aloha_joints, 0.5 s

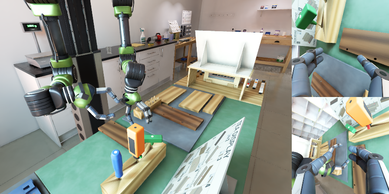R joints 39 -13 113 96 -104 73, 441 -222 230, 60 61 -52, 8 -69 -72, 41, tips 0 -30 145, 12 28 147, -12 28 147. L joints -40 8 96 15 -102 45, 465 -100 103, 52 -16 -84, -86 -13 -50, 86, tips 0 52 146, 12 -51 147, -12 -51 147. Torso joints 727. Base. Camera 847 -538 534, -55 70 -46, 79 61 -1
[-0.697, 0.134, 1.679, 0.266, -1.789, 0.777, 0.68, 0.000, 0.052, 0.146, 0.012, -0.051, 0.147, -0.012, -0.051, 0.147, 0.675, -0.227, 1.969, 1.680, -1.811, 1.274, 0.32, 0.000, -0.030, 0.145, 0.012, 0.028, 0.147, -0.012, 0.028, 0.147, 0.727, 0.000, 0.000, 0.000]

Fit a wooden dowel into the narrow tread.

[-0.660, 0.126, 1.715, 0.138, -1.862, 0.346, 0.68, 0.000, 0.052, 0.146, 0.012, -0.050, 0.147, -0.012, -0.051, 0.147, 0.675, -0.227, 1.969, 1.680, -1.811, 1.274, 0.33, 0.000, -0.030, 0.145, 0.012, 0.028, 0.147, -0.012, 0.028, 0.147, 0.727, 0.000, 0.000, 0.000]
